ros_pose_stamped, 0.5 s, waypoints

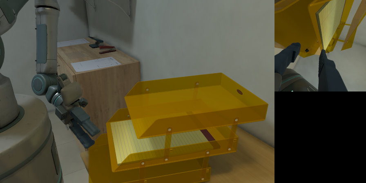R 287 9 129, 36 -83 -43, 17 -39 90, 58. Camera 143 -607 546, 40 82 -42, 89 -46 -4
pose: {position: {x: 0.2869, y: 0.0093, z: 0.1286}, orientation: {x: 0.828, y: 0.169, z: 0.108, w: 0.524}}
gripper: {position: 0.0584}

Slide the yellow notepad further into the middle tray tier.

pose: {position: {x: 0.2999, y: 0.0859, z: 0.1650}, orientation: {x: 0.862, y: 0.119, z: 0.066, w: 0.489}}
gripper: {position: 0.0897}
